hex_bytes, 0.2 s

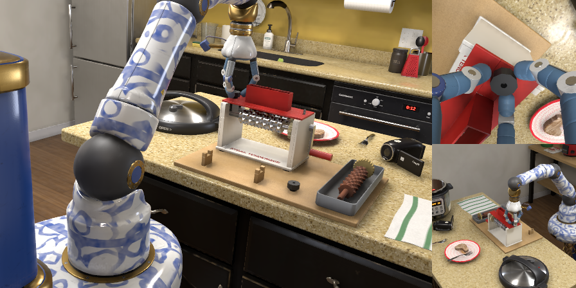R 75 270 1164, 1 100 0, 47 0 88, 29, tips 0 -23 146, 21 8 146, -18 14 146. Base. Camera 438, 3 34 94, 100 -8 0

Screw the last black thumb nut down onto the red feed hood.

800800800800800800C008008008008008108007F67F3800800800800
